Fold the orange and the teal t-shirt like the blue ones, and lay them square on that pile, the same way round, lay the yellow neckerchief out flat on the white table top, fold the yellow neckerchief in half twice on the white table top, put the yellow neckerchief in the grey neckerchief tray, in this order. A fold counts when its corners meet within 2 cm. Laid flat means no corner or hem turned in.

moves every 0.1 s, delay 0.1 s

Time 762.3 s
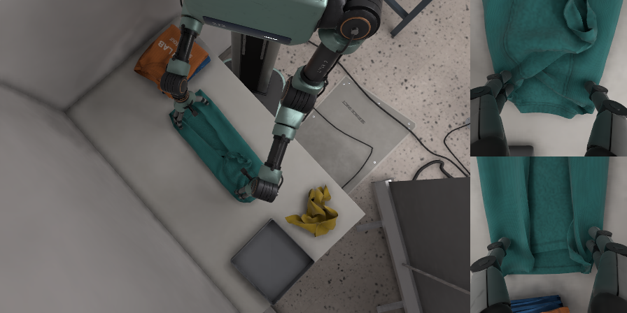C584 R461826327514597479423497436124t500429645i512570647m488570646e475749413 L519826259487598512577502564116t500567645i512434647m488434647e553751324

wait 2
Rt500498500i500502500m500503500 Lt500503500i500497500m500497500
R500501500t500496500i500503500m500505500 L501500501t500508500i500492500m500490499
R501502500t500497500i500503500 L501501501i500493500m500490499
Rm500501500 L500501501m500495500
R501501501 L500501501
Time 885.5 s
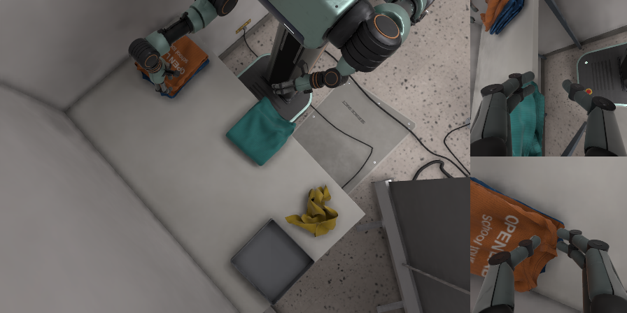C584 R441805353513599494478497403025t500478646i512521647m488520647e492757409 L548821354427568508562562549044t500531646i512470647m488470646e626718382

hold
R501499500500499500500t500499500m500501500
R502499500500496500500
R504500500499493500500
R505500500499490500500
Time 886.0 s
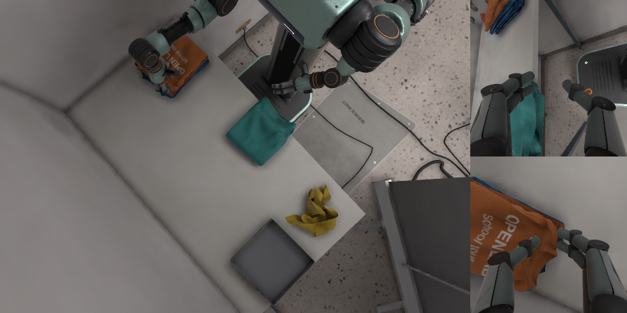C584 R441805353513599495480497402026t500478646i512521647m488521647e492757409 L548821353427568508562562549044t500531646i512470647m488470646e626718382

R506500501498486500500
R506501501498485500500
R506502500498484500500
R506502500499484500500
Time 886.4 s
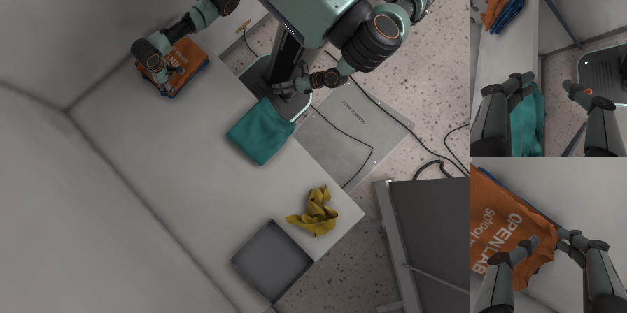C584 R443805353514599495498495400027t500477646i512521647m488521647e493757409 L548821353427568508562562549044t500531646i512470647m488470646e626718382

R506502500499483500500
R505503500498484500500
R504503500498484500500
R504503500498484500500
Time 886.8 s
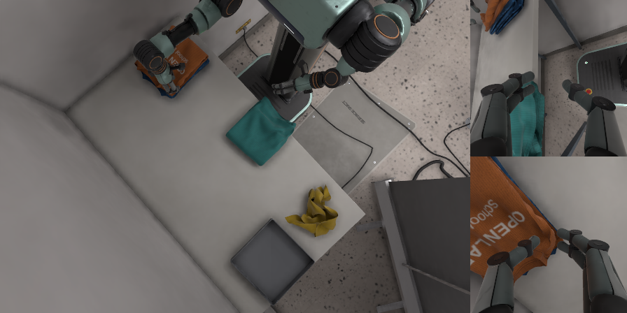C584 R445807353515599496521493402027t500477646i512521647m488521647e495757408 L548821353427568508562562549044t500531646i512470647m488470646e626718382

R503503500498484500500
R502504500499484501500
R502504500499484501500
R502505500498485500500
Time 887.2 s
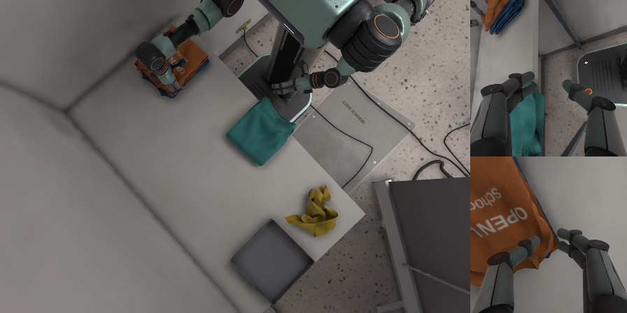C584 R446808353515599497543491410027t500477646i512521647m488521647e496757408 L548821354427568508562562549044t500531646i512470647m488470646e626718382

R501508500499490500500
R500510501
R500510500500499500500
R500510501
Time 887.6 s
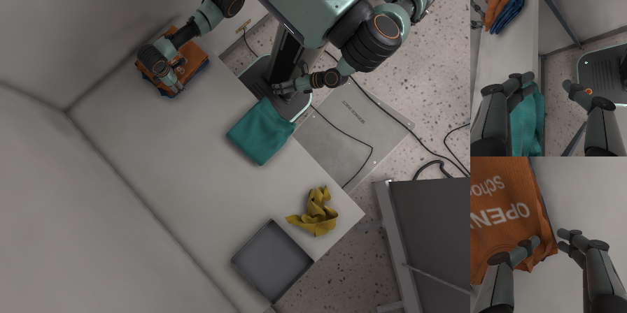C584 R447811353515599498555490417027t500477646i512521647m488521647e497757408 L548821354427568508562562549044t500531646i512470647m488470646e626718382

R499507500
R500504500
R500502500
hold
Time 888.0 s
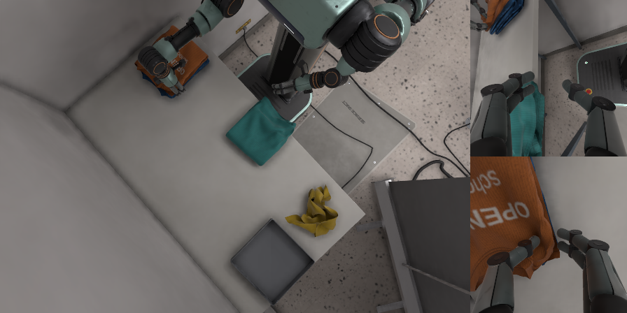C584 R447815353516599498556490418027t500477645i512521647m488521647e496757408 L548821354427568508562562549044t500531646i512470647m488470646e626718382

R500500500
hold
Rt500504500i500496500m500496500
Rt500505500i500495500m500495500
R500499499501500501500i500495500m500495500
Rt500505500i500495500m500495500
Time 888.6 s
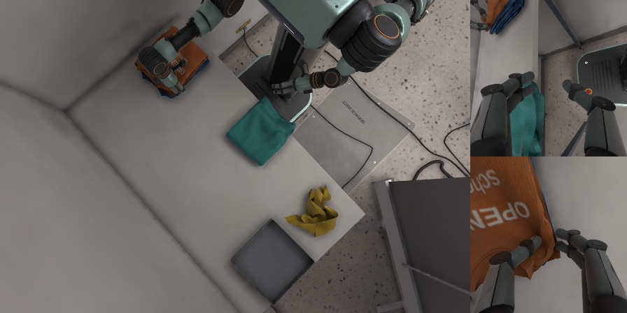C584 R447815353515599498556490417020t500481645i512518647m488518647e496757408 L548821354427568508562562549044t500531646i512470647m488470646e626718382

R501499499501500501500t500505500i500495500m500495500
R501500500501500501500t500505500i500495500m500495500
R501500500502500501500t500505500i500495500m500495500
R500500500502500501500t500505500i500494500m500495500
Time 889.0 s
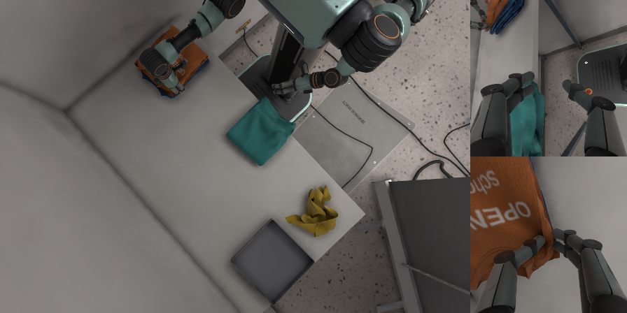C584 R447815353514599500556492417010t500486646i512513647m488513647e497757407 L548821353427568508562562549044t500531646i512470647m488470646e626718382

Rt500505500i500494500m500495500
R500499500501500501500t500505500i500494500m500495500
Rt500506500i500494500m500494500
Rt500506499i500494499m500494499
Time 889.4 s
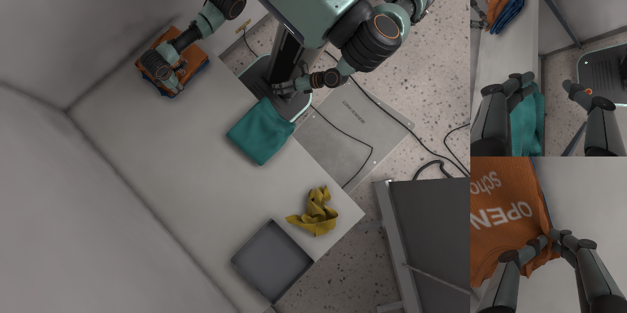C584 R447815353513599502556495417001t500490646i512507647m488508647e498756406 L548821354427568508562562549044t500531646i512470647m488470646e626718382

Rt500503499i500493499m500493499
Rt500505498i500495498m500497498
Rt500515493i500487494m500489495
Rt500526486i500480489m500481490
Rt500533479i500474485m500475486
hold
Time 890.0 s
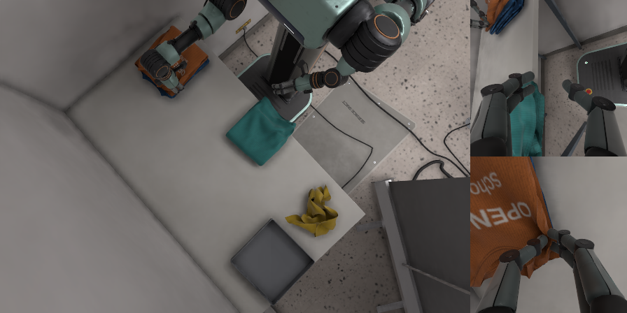C584 R447815353513599502556495417000t500490647i512506648m488506647e498756405 L548821353427568508562562549044t500531646i512470647m488470646e626718382

Rt500530481m500478487
Ri500476486
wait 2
R500499500
R500498499
R499496498
R499495497
R498496496
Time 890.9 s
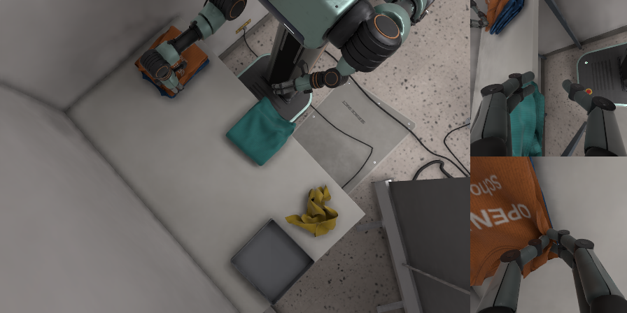C584 R447814353513599502556495417000t500492646i512505647m488504646e498756405 L548821354427568508562562549044t500531646i512470647m488470646e626718382

R498498496
R498499495
R498499495
R498499496
